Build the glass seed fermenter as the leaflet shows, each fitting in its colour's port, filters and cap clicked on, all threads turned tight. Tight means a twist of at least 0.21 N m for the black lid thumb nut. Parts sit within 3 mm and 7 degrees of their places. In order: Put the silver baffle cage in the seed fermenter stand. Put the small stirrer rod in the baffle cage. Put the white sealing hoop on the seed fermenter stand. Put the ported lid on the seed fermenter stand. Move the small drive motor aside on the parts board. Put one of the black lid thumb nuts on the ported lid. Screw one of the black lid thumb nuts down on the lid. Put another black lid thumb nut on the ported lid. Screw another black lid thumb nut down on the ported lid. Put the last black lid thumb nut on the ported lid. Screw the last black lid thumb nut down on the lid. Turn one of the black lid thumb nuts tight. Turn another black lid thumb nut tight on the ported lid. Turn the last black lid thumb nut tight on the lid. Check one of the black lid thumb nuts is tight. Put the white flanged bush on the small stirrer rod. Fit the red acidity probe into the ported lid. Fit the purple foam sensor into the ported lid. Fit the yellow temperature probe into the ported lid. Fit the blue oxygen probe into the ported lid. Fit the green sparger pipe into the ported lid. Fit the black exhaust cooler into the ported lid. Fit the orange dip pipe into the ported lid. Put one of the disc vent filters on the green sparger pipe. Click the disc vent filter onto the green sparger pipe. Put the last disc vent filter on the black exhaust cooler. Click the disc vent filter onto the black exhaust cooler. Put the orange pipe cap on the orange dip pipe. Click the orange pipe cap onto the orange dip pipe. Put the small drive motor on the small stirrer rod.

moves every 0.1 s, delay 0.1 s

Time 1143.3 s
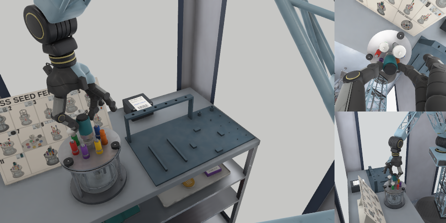C535 R434600385502600502559498581034t500470675i530595676m500527677r470595676e510465331

R500506500
R501505500
R501504500
R500502500
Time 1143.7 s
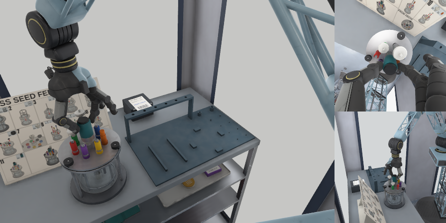C535 R434603385502600502559498581034t500470675i530595676m500527677r470595676e510466332

R500501500
hold
hold
hold
hold
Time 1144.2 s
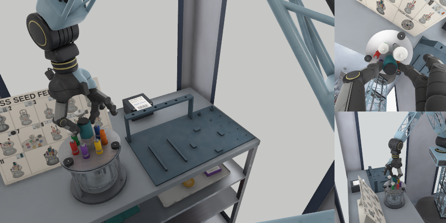C535 R434604385502600502559497581034t500470675i530595676m500527677r470595676e509466332

R501500500t500517495m500474491
Rt500508498m500488497
Rt500499500m500500501
Rm500501500
Rt500499500
Rm500500499
Rt500498500m500501500
Rt500494500i500505497m500506500r500505497
Rt500492500i500516491m500508500r500516491
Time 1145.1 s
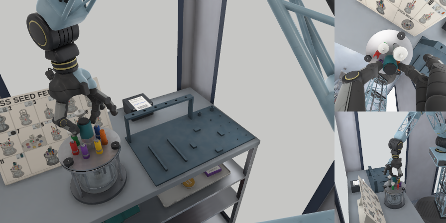C535 R434604385502600502559497581041t500467676i530595676m500530678r470595676e509466332

R500500500i500517491r500517491
Rt500497500i500521487m500503500r500521487
Ri500516489r500516489
Ri500512491r500511491
